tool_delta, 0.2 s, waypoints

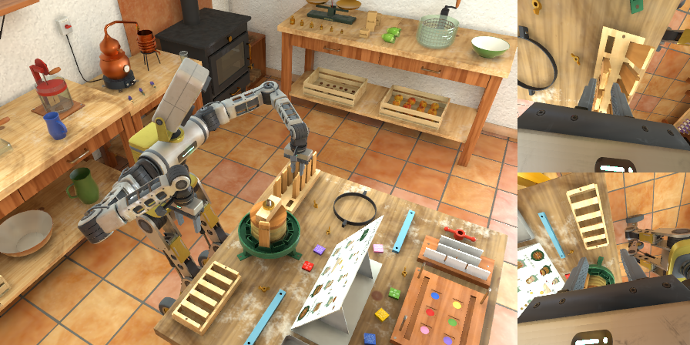R -257 1007 880, 0 100 0, -86 0 50, 58. L 131 1173 1319, 0 100 -1, -86 0 51, 28. Base. Camera 1358, -2 67 75, 100 3 0

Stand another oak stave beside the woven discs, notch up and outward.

R500500500 L500500514500500500500 B500500500
